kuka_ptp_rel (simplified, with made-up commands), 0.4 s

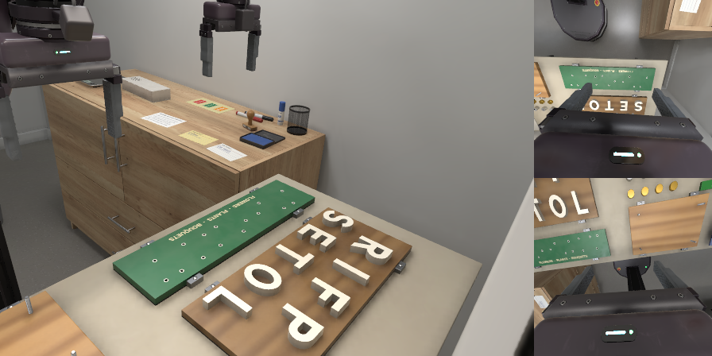R joints 149 -12 -132 92 -28 56 -156, 436 88 283, 0 0 -100, 0 -100 0, 110. L joints 20 135 -18 117 -75 40 107, 315 468 309, 0 0 -100, 0 100 0, 110. Torso joints 853. Base. Camera 908 -83 479, -57 68 -46, 73 68 9

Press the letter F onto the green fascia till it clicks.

R: PTP_REL {A1 0.57, A2 0.85, A3 0.29, A4 1.27, A5 -0.03, A6 -0.49, A7 0.13}
L: PTP_REL {A1 1.06, A2 0.31, A3 0.00, A4 1.01, A5 -0.27, A6 0.13, A7 0.46}
SET_base({forward 49.3, left 79.5, turn_left -4.63})
